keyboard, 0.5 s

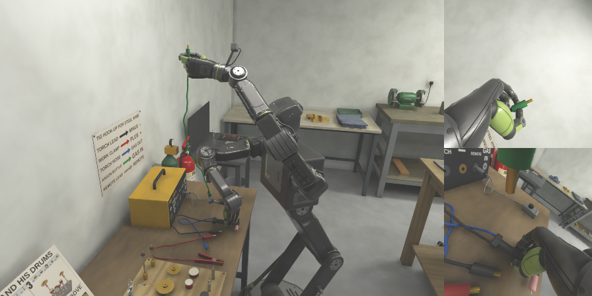R 27 913 1246, -13 99 3, 14 -1 99, 13, tips 15 33 124, 19 61 125, 4 60 125, -12 60 120, -27 59 109. L -135 106 1176, -57 -29 77, 81 0 59, 2, tips 18 -33 107, 19 -55 108, 7 -45 62, -10 -43 56, -22 -42 51. Base. Camera 947, 0 38 92, 100 -1 0

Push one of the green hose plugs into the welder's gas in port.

R> f14 x13 L> x2
